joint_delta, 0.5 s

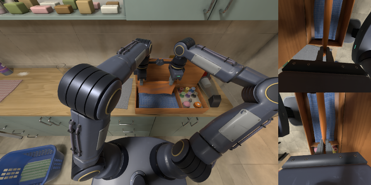R joints 36 35 75 89 -49 95 -49, 453 -201 221, 0 0 -100, 100 0 0, 6. L joints -64 43 -47 76 12 80 -70, 453 -16 222, 0 0 -100, -100 0 0, 9. Torso joints 505. Base. Head 0 53. Camera 47 -3 651, 61 0 -80, 0 -100 0

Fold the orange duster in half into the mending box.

R499501499499500500501501 L501499500501500500499499 B499466500
